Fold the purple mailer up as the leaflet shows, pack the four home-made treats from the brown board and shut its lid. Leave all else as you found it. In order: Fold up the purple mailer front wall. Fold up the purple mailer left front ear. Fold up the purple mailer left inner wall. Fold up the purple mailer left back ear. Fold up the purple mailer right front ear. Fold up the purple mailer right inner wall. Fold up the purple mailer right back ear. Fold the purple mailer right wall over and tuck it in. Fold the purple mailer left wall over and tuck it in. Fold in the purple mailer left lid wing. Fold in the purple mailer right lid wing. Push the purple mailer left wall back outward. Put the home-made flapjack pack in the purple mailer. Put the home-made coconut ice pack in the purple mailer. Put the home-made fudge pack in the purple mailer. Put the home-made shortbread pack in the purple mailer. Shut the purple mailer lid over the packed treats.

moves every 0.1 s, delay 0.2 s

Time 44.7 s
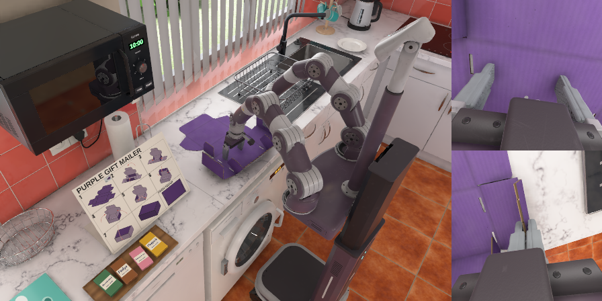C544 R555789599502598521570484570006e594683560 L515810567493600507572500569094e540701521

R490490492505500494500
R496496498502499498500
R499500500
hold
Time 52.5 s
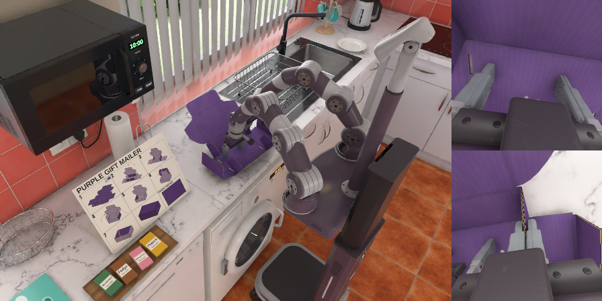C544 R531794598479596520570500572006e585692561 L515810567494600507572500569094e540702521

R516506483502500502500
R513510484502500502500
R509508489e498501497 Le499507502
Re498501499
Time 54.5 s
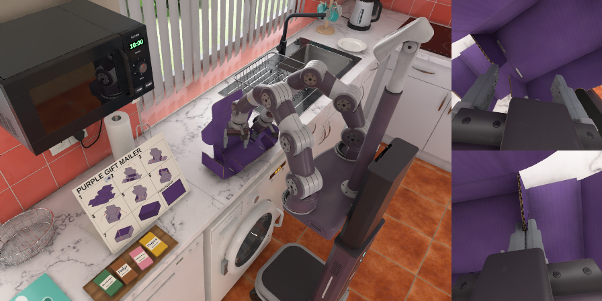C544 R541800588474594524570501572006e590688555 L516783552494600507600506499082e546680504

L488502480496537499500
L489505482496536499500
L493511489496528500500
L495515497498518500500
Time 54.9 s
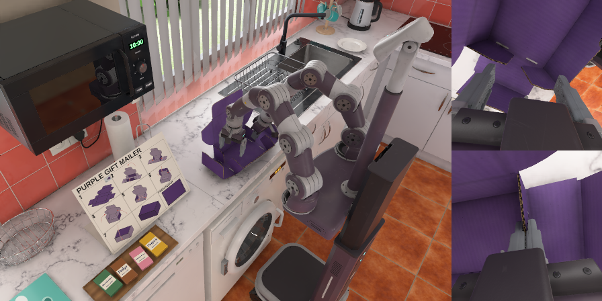C544 R541800588475594524570501572006e590688555 L512784544498600504585504448091e544679501

L495514504499509500500
L494511506499503499487
L495510506496500497500
L496512505494500495500
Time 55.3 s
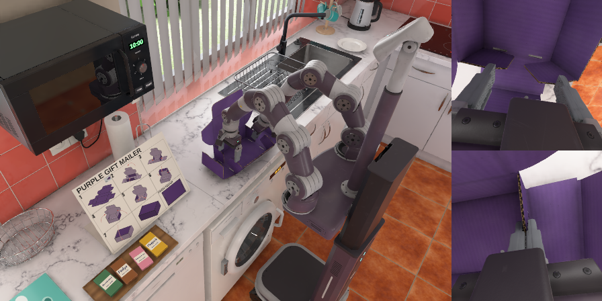C544 R541800588475594524570501572006e590688555 L509789543499600501570501429087e540682502

L498510502496500496500
L500508500
L500508499500499500500
hold
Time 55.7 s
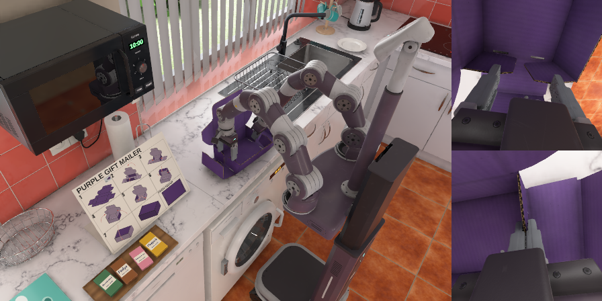C544 R541800588475594524570501572006e590688555 L508790545505600495570493429077e536687507

hold
R500503500500500500522
R500497499
R504479494
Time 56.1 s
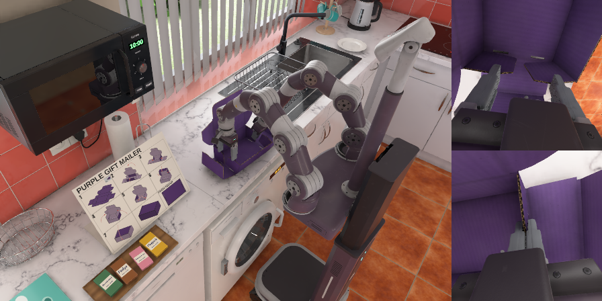C544 R541800588475594524570501572006e590689556 L508791545505600495570493429077e536688507

R508460491499500499525
R511458496495501498500
R511466505490501497500
R512473512486501498515 L501508499499499499488
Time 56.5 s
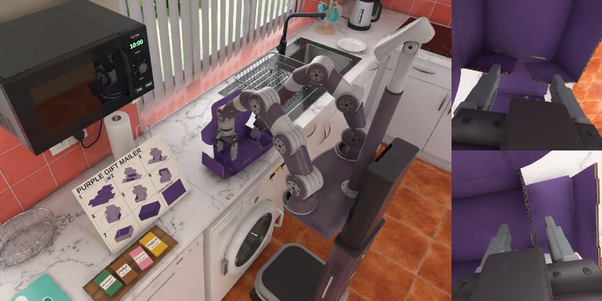C544 R544789586475594523570501572053e594682553 L507790545504600496570494429077e536687506

R519481521485500503500 L499510502500499500500
R526492528485500507504 L496511503501500501483
R525509527484499510500 L497510503502500502500
R517526519483499511500 L498510502502499502496
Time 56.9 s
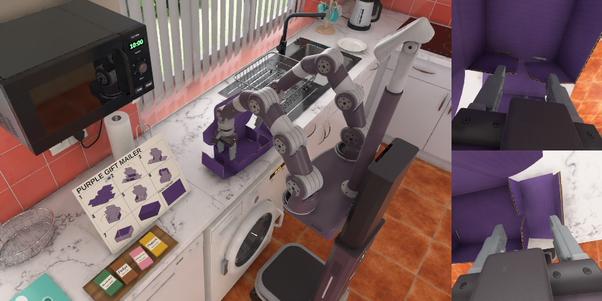C544 R550780592475597505570515570072e602675557 L507791546504600496570495429058e536688507

R505540510483498510500 L498511502502499502500
R497546501484497507500 L498510501502500502500
R492542495487497505500
R491532493491498504500
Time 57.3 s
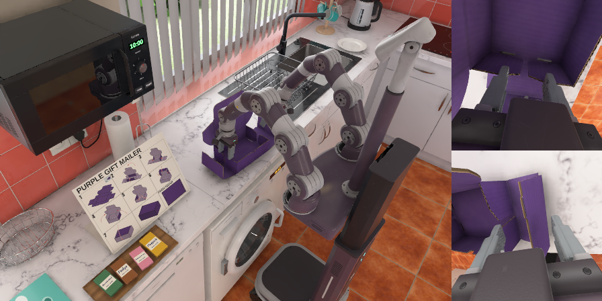C544 R556791599462591481565541564072e605684573 L506792547499600501570501429053e537687506

R494517495
hold
R499500499500500500500
R499500499
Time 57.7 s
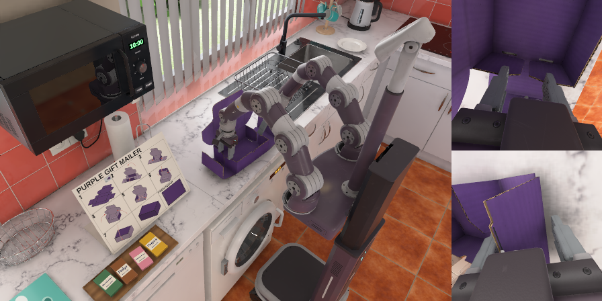C544 R554802597459586470561550561072e601697582 L506792547498600502570503429053e537687506

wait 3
R498500500
R497500500
hold
hold
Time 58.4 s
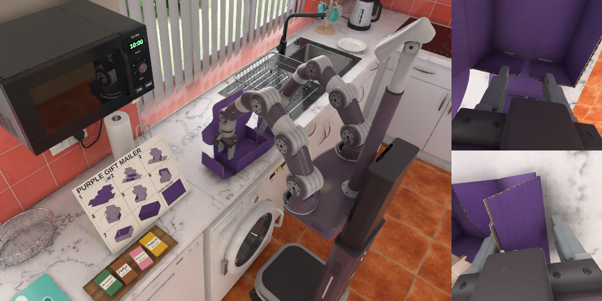C544 R554802597459586470561550561072e601697582 L506792547498600502570503429053e537687506

R498499500
R494495496502501501500
R489490492503502502500
R487485491503503503500
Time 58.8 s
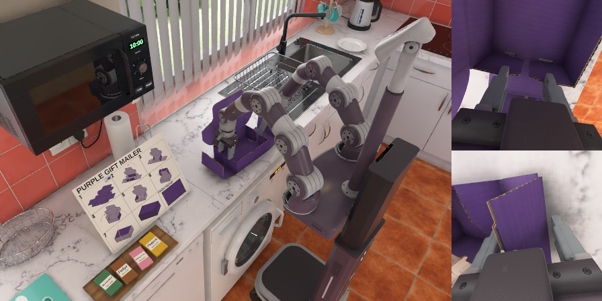C544 R553802597459586470561550561072e601697582 L506792547498600502570503429053e537687506

R486482492503503503512
R484482493503502503500
R482482493502502503519
R481484493502502502500
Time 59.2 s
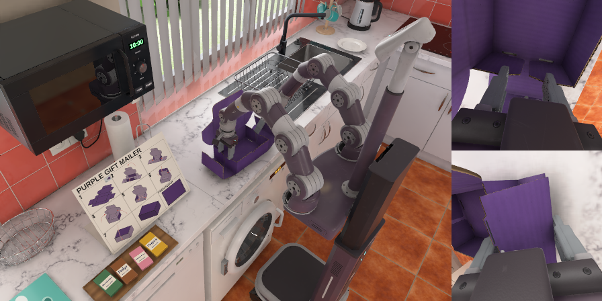C544 R548795593455586476562550561085e600691576 L506792547498600502570503429053e537687506

R480486492
R480487490500500501500
R481489487499500502500
R481493485
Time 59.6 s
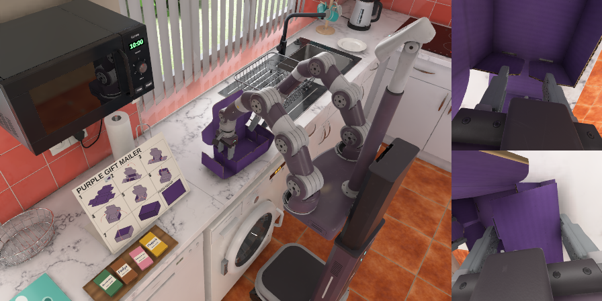C544 R541789589452585479562550561093e599687571 L506792547498600502570503429053e537687506

R482496485499500501500
R488498490
hold
hold
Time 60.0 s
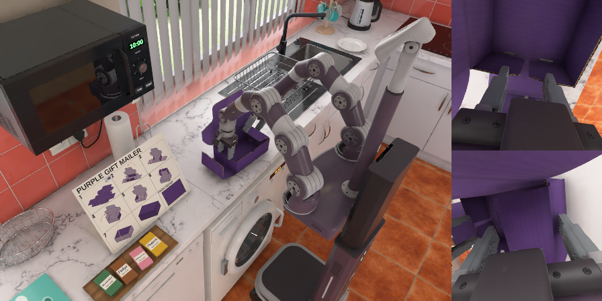C544 R534786583451584478561551560094e597686566 L506792547498600502570503429053e537687506

hold
hold
R501503503498500502477
R505505506498500502470
R505508506502500497500
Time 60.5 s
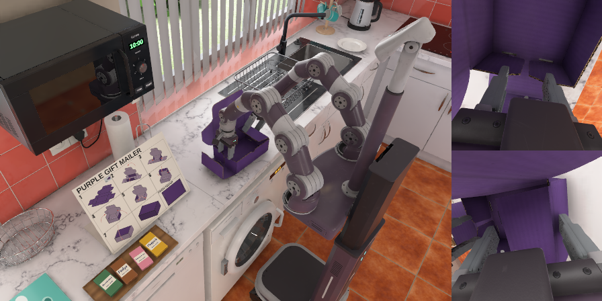C544 R534786583451585479561551561093e597685566 L506792547497600501570503429053e537687506

R501509501507500491492
R500508500511500488500
R500508500512500488500
R500508500511500489500
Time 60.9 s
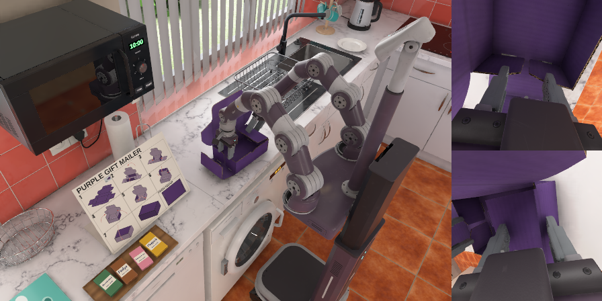C544 R536789585455587482563546562058e596686566 L506792547498600501570503429053e537687506

R499508501510500491496
R499508501509500492500
R500509500509500492496
R500508500509500493500
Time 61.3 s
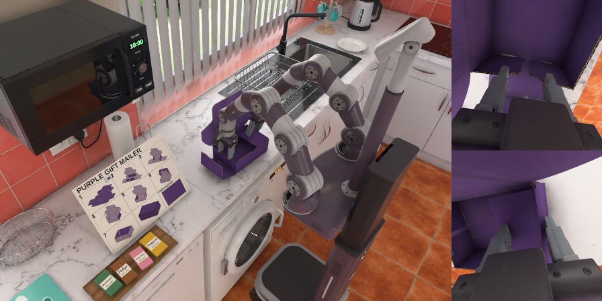C544 R536792585468595496568525568054e592685562 L506792547498600502570503429053e537687506

R500509501509500493497
R500509501509500494500
R501508502510501494491
R503510503512501496500
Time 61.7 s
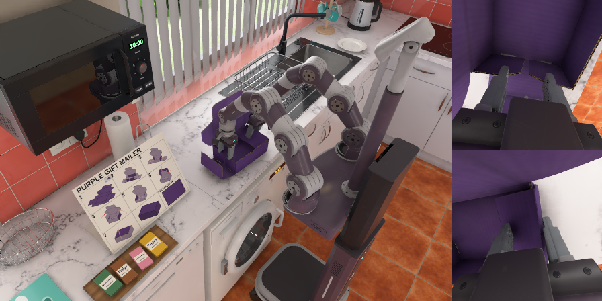C544 R537795586478597509570510571047e588686558 L506792547498600502570503429053e537687506

R504513504514500500490
R506512504514499504500
R508512503513499506492
R509510503511499507500 L501510498499499499500
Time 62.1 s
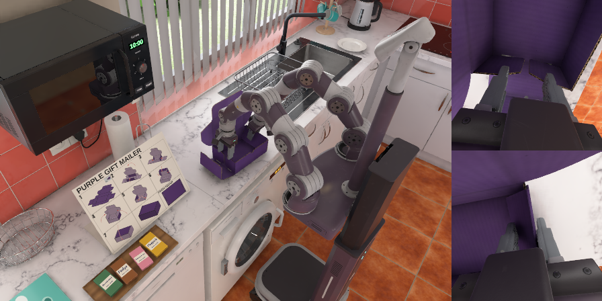C544 R538799587481595526571495570030e585688555 L505792547498600502570503429053e537687506

R508508502510499507500
R506507502506499504500
R505509502503500501500
R504510502
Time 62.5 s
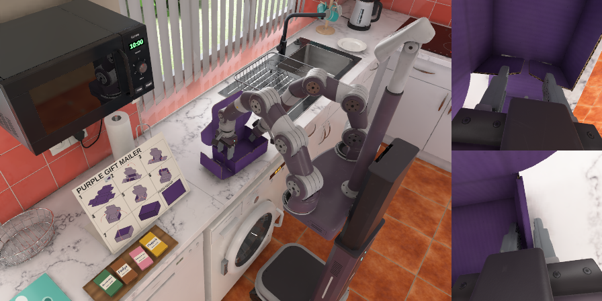C544 R539802588470587540571492570023e593695549 L505792547498600502570503429053e537687506

R503509502
R503506502
hold
hold
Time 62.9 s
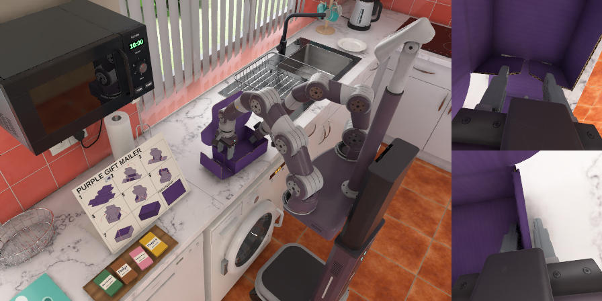C544 R540804588468585542571492570023e595698548 L505792547498600502570503429053e537687506

hold
hold
hold
R503504503502500498500
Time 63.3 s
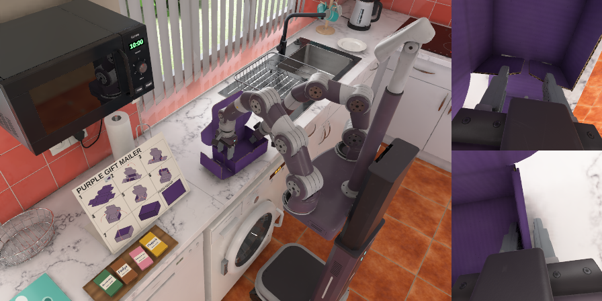C544 R540804588469585541571492570023e594698548 L505792547498600502570503429053e537687506

R504503504503500496507
R505503505505499495500
R505502506507499494500
R505503505506500494500
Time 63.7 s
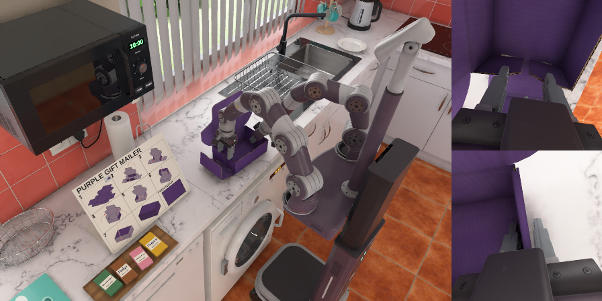C544 R540804588471586543571489570030e593698548 L505792547498600502570503429053e537687506

R504504505505500496500
R503508504
R503512504
R503515503
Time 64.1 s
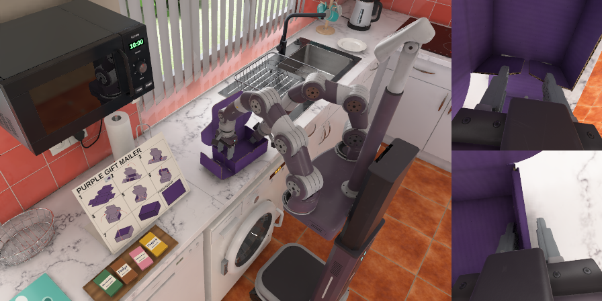C544 R541804589476584548569480569031e591698548 L505792547498600502570503429053e537687506

R503516503
hold
R503512504
R502504504501500501500
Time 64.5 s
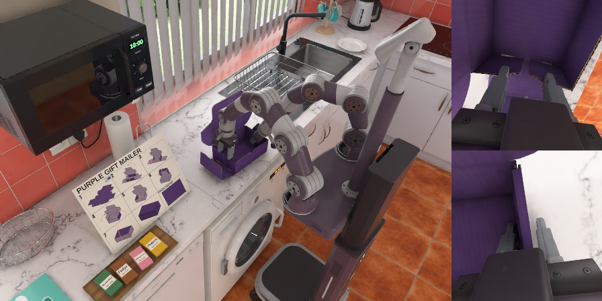C544 R541805589477584548569479569030e590699548 L505792547498600502570503429053e537687506

R501497503500500503503
R501493503500500504500
R500492503500500504500
R499496502500500503500
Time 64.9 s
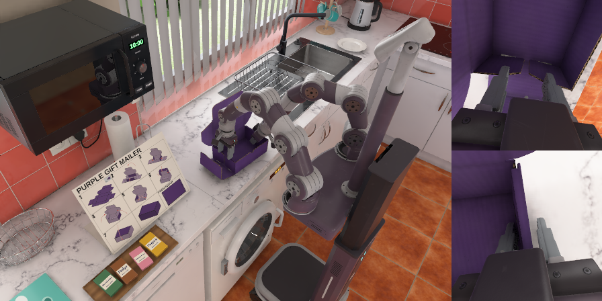C544 R542805589477585546569481570033e590698548 L505792547498600502570502429052e537687506

R499502502
R500506501
R500507501e497505502
Re497504502
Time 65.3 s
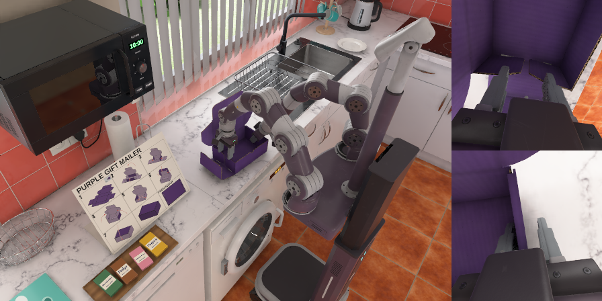C544 R542804590473585546570485570034e593698548 L506792547498600501570502429053e537687506

hold
R500504500
hold
R500504500501500500482 L500506498500499499500
